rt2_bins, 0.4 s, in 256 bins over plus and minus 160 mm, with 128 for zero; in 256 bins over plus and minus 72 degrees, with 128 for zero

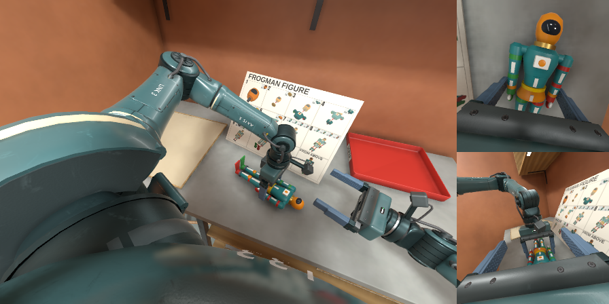R 447 75 150, -10 99 7, 99 10 0, 110. L 431 219 22, -1 -1 -100, -99 -11 1, 96. Base. Head 47 44. Camera 86 60 525, 49 53 -69, 73 -68 0

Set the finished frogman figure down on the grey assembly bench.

0 129 127 128 128 128 128 0 128 128 125 128 128 128 40 128 128 128 128 128
